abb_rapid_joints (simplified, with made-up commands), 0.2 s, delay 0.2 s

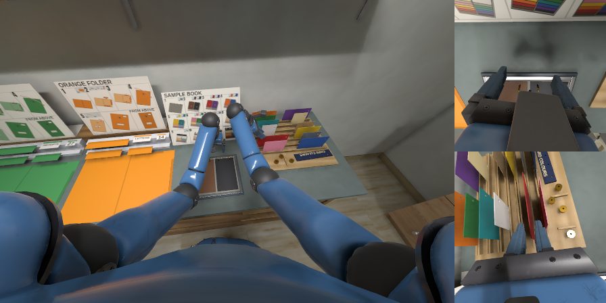R joints -21 43 64 -44 -111 -94, 654 -147 134, 11 -66 -74, -99 -17 0, 22. L joints -13 29 87 -2 -112 11, 596 105 63, 8 2 -100, -1 -100 -2, 94. Torso joints 655. Base. Camera 103 4 731, 58 3 -81, 6 -100 0
T_ROB_R: MoveAbsJ [-21.5,43.2,64.3,-44.5,-110.6,-93.6], v10, fine, tool0;
T_ROB_R: g_MoveTo 22.4;
T_ROB_L: MoveAbsJ [-12.9,29.1,86.8,-2.2,-111.5,11.4], v10, fine, tool0;
T_ROB_L: g_MoveTo 94.0;
Set_torso [654.9];
Set_base [0.0,0.0,0.0];

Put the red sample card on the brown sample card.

T_ROB_R: MoveAbsJ [-21.4,42.2,60.2,-43.3,-106.9,-90.0], v100, fine, tool0;
T_ROB_L: MoveAbsJ [-12.9,29.1,86.9,-2.1,-111.5,11.4], v10, fine, tool0;
Set_base [-0.1,0.1,0.0];
